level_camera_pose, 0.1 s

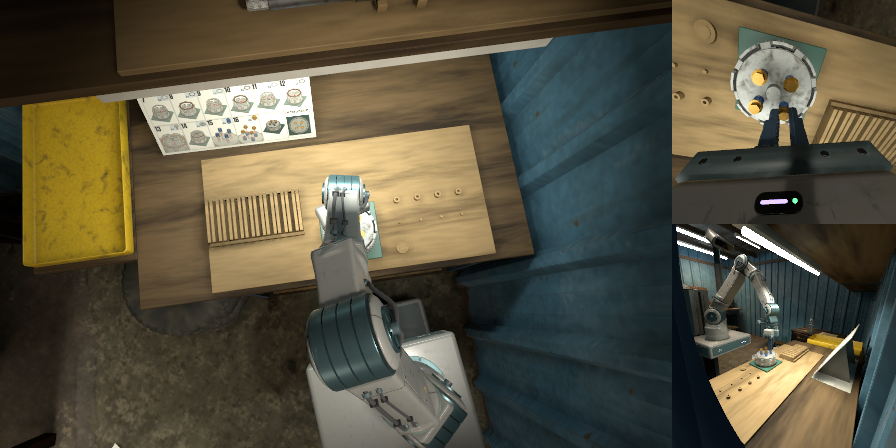R 15 1008 207, 0 100 -1, -90 0 -43, 12. Base. Camera 1128, 0 98 19, 100 0 0
R504752302500600499410500457012 B500500500

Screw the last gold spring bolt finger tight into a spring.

R504752302500600499410500457009
